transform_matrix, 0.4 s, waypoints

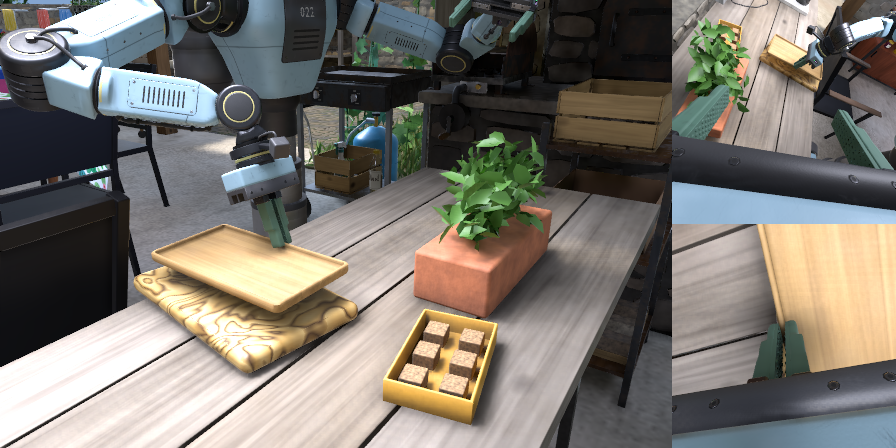R 347 -377 82, 37 -3 -93, -6 -100 1, 5. L 475 71 387, -7 -88 -47, -98 -3 21, 110. Camera 883 -957 409, -55 75 -36, 81 59 -1
right matrix: 0.928 -0.059 0.368 0.347 -0.052 -0.998 -0.027 -0.377 0.369 0.006 -0.929 0.082; gripper: 0.005
left matrix: 0.201 -0.977 -0.072 0.475 -0.478 -0.034 -0.878 0.071 0.855 0.211 -0.474 0.387; gripper: 0.110

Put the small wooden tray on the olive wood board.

right matrix: 0.917 -0.171 0.361 0.352 -0.153 -0.985 -0.077 -0.394 0.369 0.015 -0.929 0.077; gripper: 0.000
left matrix: 0.202 -0.977 -0.072 0.475 -0.478 -0.034 -0.878 0.071 0.855 0.212 -0.474 0.387
